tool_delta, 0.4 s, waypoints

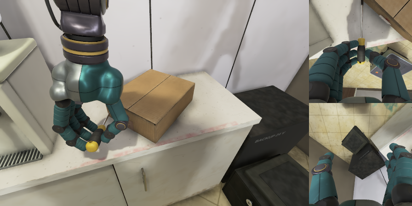R 554 155 255, 0 100 0, -88 0 47, 202, tips 0 -119 232, 37 116 235, 0 116 235, -37 116 235. L -180 348 287, -17 98 -6, 98 17 -2, 26, tips 0 30 231, 37 -18 235, 0 -24 234, -37 -20 234. Camera 449, -1 63 78, 100 1 0

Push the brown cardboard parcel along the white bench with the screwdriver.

R500500500500500500500 L538516494501503510485t500476491i500515493m500511496r500511496
